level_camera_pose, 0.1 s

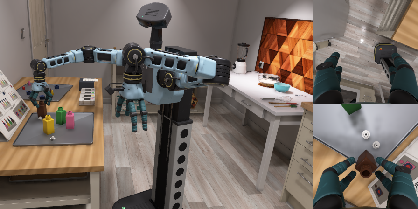R -621 559 1459, 1 100 0, -68 1 -73, 45, tips 19 -31 131, 19 31 131, -19 31 131, -19 -31 131. L -62 359 841, 0 100 0, -52 0 85, 112, tips 19 66 131, 19 -66 131, -19 -66 131, -19 66 131. Base. Camera 1482, 2 33 94, 100 -7 0
R345640615501600500432501427045t500500500i500500500m500500500r500500500 L485590460500600500448500585112t500500500i500500500m500500500r500500500 B500500500

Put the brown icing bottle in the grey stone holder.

R345641615500600500432500427045t500500499
